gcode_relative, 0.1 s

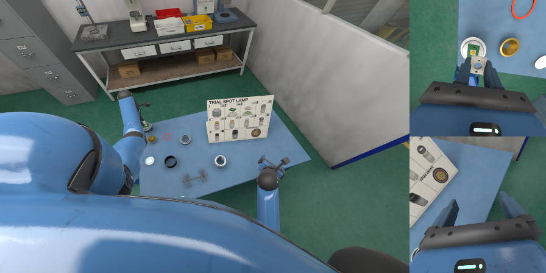R 452 -236 160, 70 -30 -64, -39 -92 0, 94. L 503 607 106, -1 -1 -100, -82 -57 1, 32. Base. Camera 96 23 849, 50 16 -85, 31 -95 0

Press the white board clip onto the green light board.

T2 G91 G1 X0.5 Y5.2 Z-0.8 A0.0 B0.0 C0.0 S0.5
